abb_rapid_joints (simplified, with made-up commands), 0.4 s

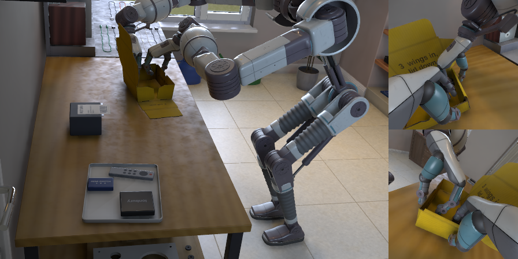R joints 110 49 -88 85 120 -62 -68, 765 -189 803, 0 7 -100, -3 100 7, 15, tips 19 40 152, 29 74 154, 6 77 154. L joints 101 18 -84 112 31 -90 103, 670 -171 824, 5 -25 -97, -99 -16 -1, 33, tips 20 -30 154, 30 -83 155, 6 -83 155. Torso joints 355. Base. Camera 1028 1817 1633, -24 -85 -48, -97 22 9
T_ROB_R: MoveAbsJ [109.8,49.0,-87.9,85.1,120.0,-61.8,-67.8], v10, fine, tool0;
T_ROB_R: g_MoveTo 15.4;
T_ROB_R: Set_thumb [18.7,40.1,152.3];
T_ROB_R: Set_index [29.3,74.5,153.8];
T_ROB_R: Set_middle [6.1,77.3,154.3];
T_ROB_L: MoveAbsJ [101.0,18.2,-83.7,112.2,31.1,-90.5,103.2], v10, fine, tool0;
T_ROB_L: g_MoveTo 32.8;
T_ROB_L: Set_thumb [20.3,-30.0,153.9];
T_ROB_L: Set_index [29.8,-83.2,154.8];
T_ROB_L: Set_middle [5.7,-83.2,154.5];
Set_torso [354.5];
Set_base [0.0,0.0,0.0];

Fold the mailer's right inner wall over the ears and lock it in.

T_ROB_R: MoveAbsJ [109.7,48.9,-88.0,85.0,119.9,-61.8,-67.7], v10, fine, tool0;
T_ROB_R: g_MoveTo 1.6;
T_ROB_R: Set_thumb [23.8,43.7,151.6];
T_ROB_R: Set_index [29.9,73.2,153.7];
T_ROB_R: Set_middle [5.6,75.4,153.3];
T_ROB_L: MoveAbsJ [101.0,18.2,-83.8,112.1,30.9,-90.4,103.1], v10, fine, tool0;
T_ROB_L: g_MoveTo 16.0;
T_ROB_L: Set_thumb [22.0,-38.5,151.9];
T_ROB_L: Set_index [29.8,-82.9,154.3];
T_ROB_L: Set_middle [5.7,-83.4,154.0];
Set_base [-0.1,0.1,0.0];
